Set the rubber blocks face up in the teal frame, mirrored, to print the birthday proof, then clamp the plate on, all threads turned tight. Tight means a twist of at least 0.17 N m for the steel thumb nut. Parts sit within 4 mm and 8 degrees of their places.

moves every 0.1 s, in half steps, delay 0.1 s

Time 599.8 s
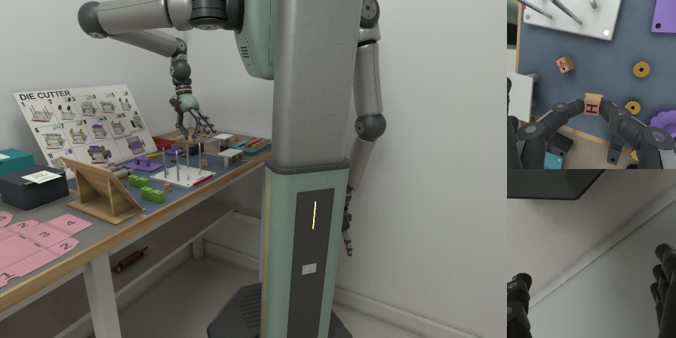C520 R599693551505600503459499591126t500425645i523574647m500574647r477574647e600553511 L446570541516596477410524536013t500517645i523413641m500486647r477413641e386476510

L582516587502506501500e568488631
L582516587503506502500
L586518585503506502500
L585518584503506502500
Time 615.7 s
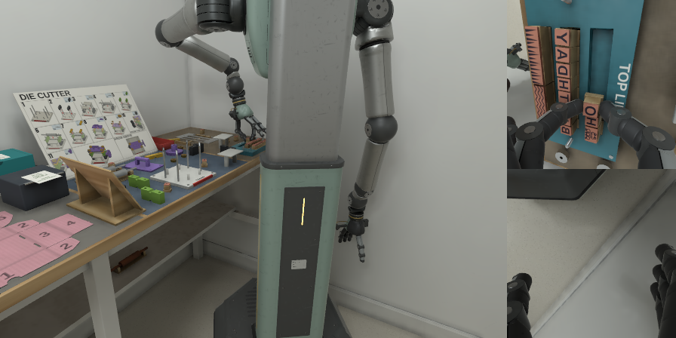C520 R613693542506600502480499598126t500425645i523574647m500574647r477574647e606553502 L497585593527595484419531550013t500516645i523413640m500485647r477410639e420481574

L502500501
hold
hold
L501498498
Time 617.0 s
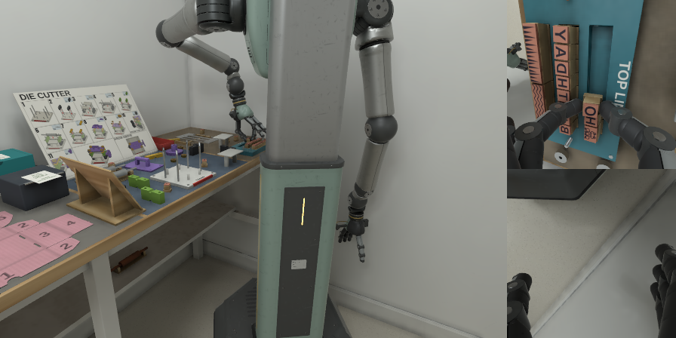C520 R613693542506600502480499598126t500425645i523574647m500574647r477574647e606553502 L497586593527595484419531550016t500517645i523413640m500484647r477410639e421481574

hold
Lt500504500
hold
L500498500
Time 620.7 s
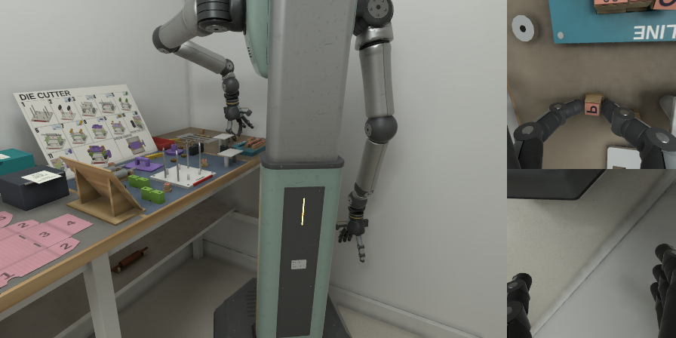C520 R613693542506600502480499598126t500425645i523574647m500574647r477574647e606553502 L482589617510598514442517420016t500519644i523400631m500485646r477402633e418487571

Lt500496500m500504500
L500496500t500499500i500498498m500503499r500496496
L500490500t500497499i500501500m500506497r500498499
L500478497i500503502r500501501
L501458496t500495498i500503503m500507497r500502502
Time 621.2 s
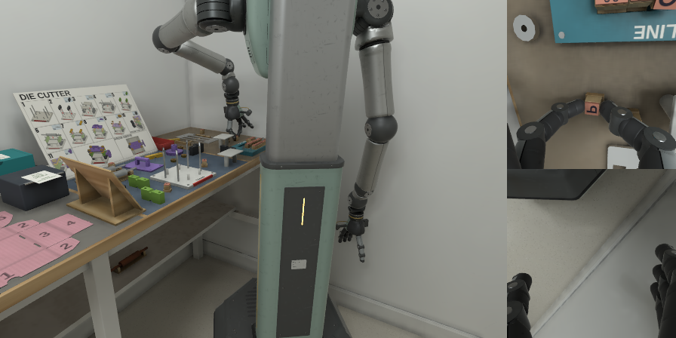C520 R613693542506600502480499598126t500425645i523574647m500574647r477574647e606553502 L482588617510598514442517420014t500518645i523401632m500486647r477402633e418486571

L502446494500506500500i500502501m500507498r500504503
L506454485500522500500
L513472472500540500500i500501500e496480499
L519488457500562500500i500505503r500503502e496482499
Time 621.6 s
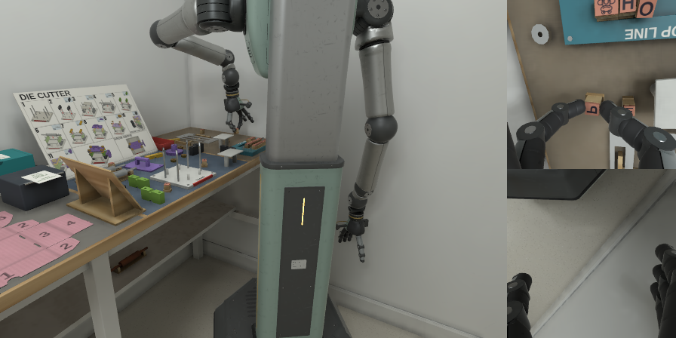C520 R613693542506600502480499598126t500425645i523574647m500574647r477574647e606553502 L483579615511598513437517425013t500517645i523406636m500487646r477405636e416482570

L523496448500578500500i500507504r500504502e496484499
L525498442500588500500
L529498440500592500500i500504503r500504502
L529500437499592502500r500504503
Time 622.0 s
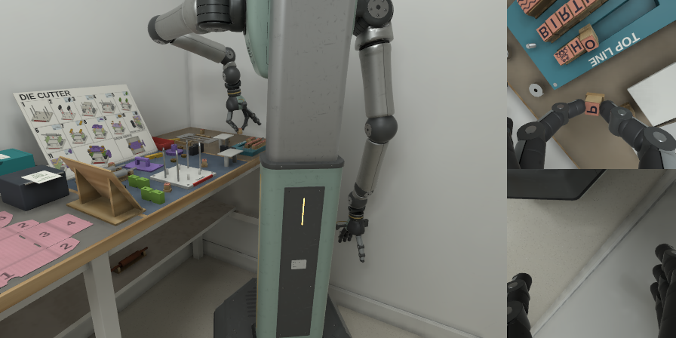C520 R613693542506600502480499598126t500425645i523574647m500574647r477574647e606553502 L488577605517598506407518469012t500517645i523412639m500487646r477409638e415478570

L528498441499588502500
L525500449498578499500e525492520
L519504460498562499500e521492518
L513514472500540500500
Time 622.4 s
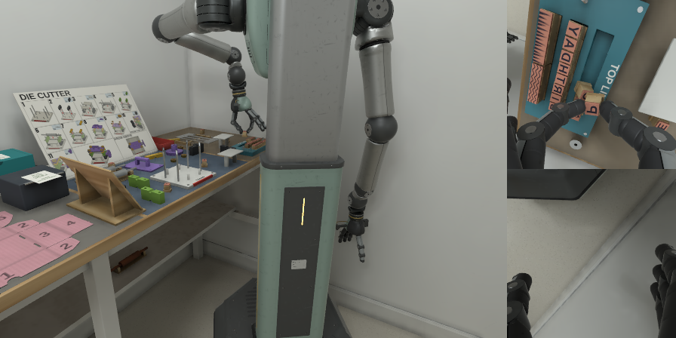C520 R613693542506600502480499598126t500425645i523574647m500574647r477574647e606553502 L493577592516599495407517531012t500517645i523413641m500487646r477413641e418477573

L505524486500518500500
L502522494500506500500
L500516497
hold
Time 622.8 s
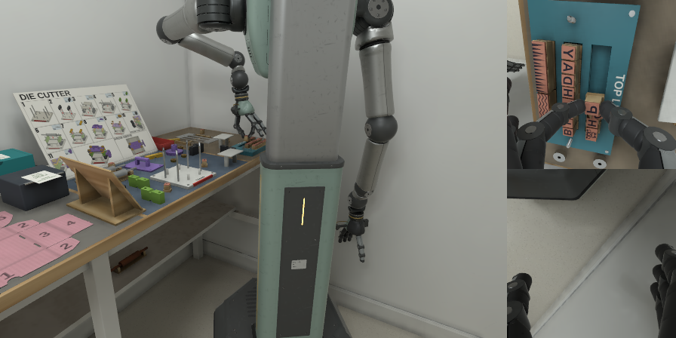C520 R613693542506600502480499598126t500425645i523574647m500574647r477574647e606553503 L495581589515599491414517549012t500517645i523413641m500487646r477413641e421479575

hold
hold
L501500498500504500500
L501502498500508500500
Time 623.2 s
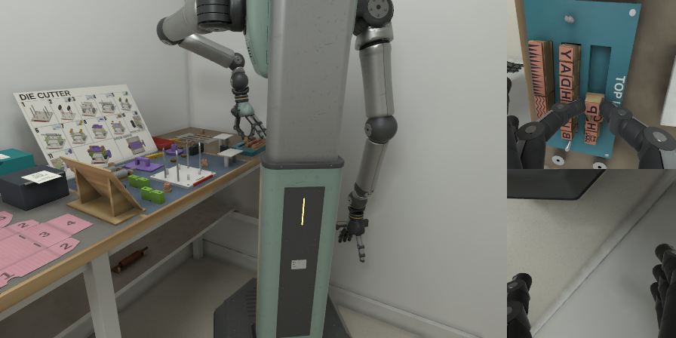C520 R613693542506600502480499598126t500425645i523574647m500574647r477574647e606553503 L495582589515599491415517549012t500517645i523413641m500487646r477413641e421479575

L501504498
L501506498
L501506498
L500506497
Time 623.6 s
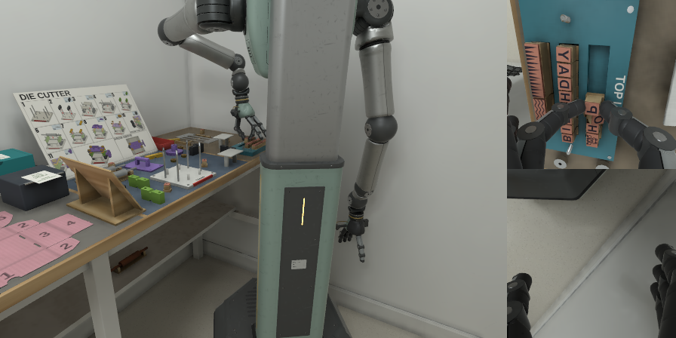C520 R613693542506600502480499598126t500425645i523574647m500574647r477574647e606553502 L495584589514599491416517552012t500517645i523413641m500487646r477413641e422480575

L501506498
L502504501
L502504501
L500504500
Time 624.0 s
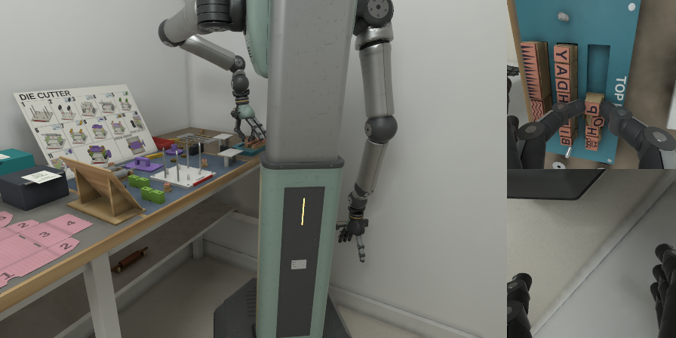C520 R613693542506600502480499598126t500425645i523574647m500574647r477574647e606553502 L495585589514599491416517552012t500517645i523413641m500487646r477413641e423481576

L501502498
L501500498
hold
hold
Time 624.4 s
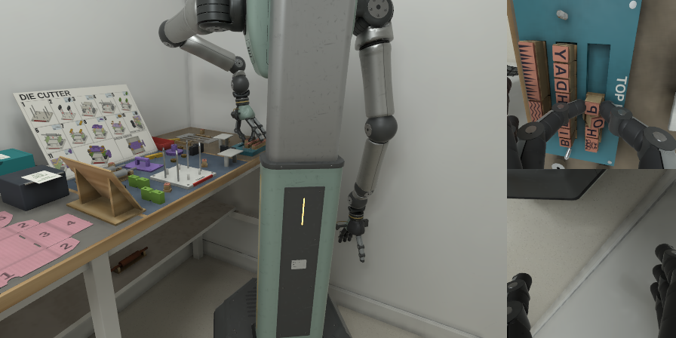C520 R613693542506600502480499598126t500425645i523574647m500574647r477574647e606553502 L496586589514599491416517552012t500517645i523413641m500487646r477413641e423481576

L498498496
Lt500497499m500505498r500499499
L498498496t500499500m500502500r500500499
Lt500501500m500499500r500500501
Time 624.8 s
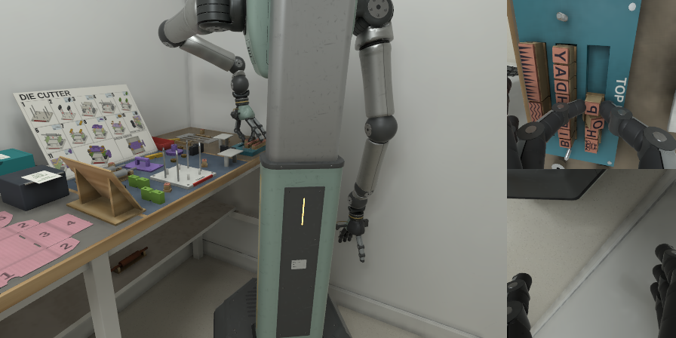C520 R613693542506600502480499598126t500425645i523574647m500574647r477574647e606553502 L495586589515599491416517552013t500517645i523413641m500487646r477413641e423481575

hold
Lt500501500m500499500
Lt500501500r500501500
Lt500502500m500498500
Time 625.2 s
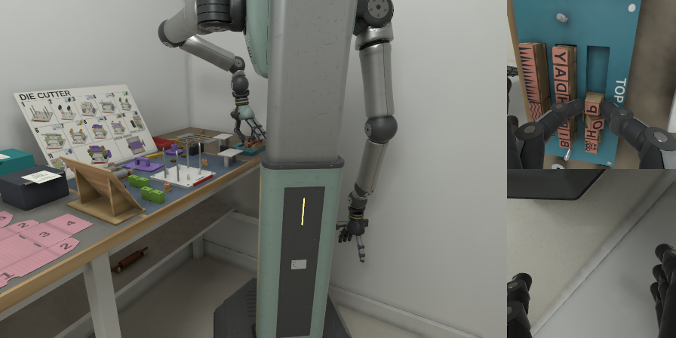C520 R613693542506600502480499598126t500425645i523574647m500574647r477574647e606553502 L495586589515599491416517552015t500518645i523413641m500485647r477413641e422481575

hold
Li500497498m500497500r500496498
Li500491494r500490494
Li500488492r500489492
